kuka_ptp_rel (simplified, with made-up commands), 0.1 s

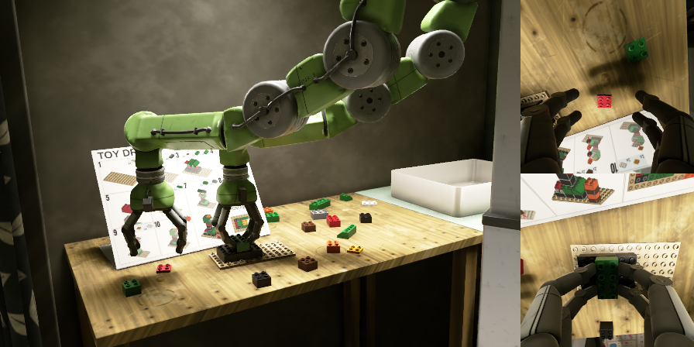R joints -36 17 29 37 149 100 -55, 487 92 49, 1 0 -100, -50 -86 0, 25, tips 19 -21 145, 18 21 146, -18 21 145, -18 -21 145. L joints 10 9 41 37 152 102 1, 570 269 72, 5 -5 -100, 73 68 0, 81, tips 18 48 146, 18 -49 146, -18 -48 147, -18 48 146. Torso joints 835. Base. Camera -233 901 427, 61 -77 -20, -79 -62 -4

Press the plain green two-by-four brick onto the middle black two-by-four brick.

R: PTP_REL {A1 0.01, A2 0.50, A3 -0.68, A4 -0.36, A5 0.31, A6 -0.69, A7 0.30}
R: GRIP(10.7)
L: PTP_REL {A1 0.01, A2 0.14, A3 -0.11, A4 -0.10, A5 0.03, A6 -0.06, A7 0.02}
L: GRIP(80.3)
